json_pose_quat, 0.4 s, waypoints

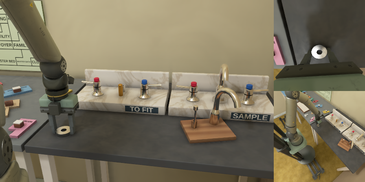R 421 58 14, 0 0 -100, 9 -100 0, 52. Base. Camera -247 -346 460, 90 20 -39, 21 -98 -3
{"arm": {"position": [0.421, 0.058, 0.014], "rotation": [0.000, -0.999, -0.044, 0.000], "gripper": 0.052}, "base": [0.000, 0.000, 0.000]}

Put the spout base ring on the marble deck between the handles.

{"arm": {"position": [0.427, 0.055, 0.029], "rotation": [0.000, -0.999, -0.045, -0.001], "gripper": 0.041}}
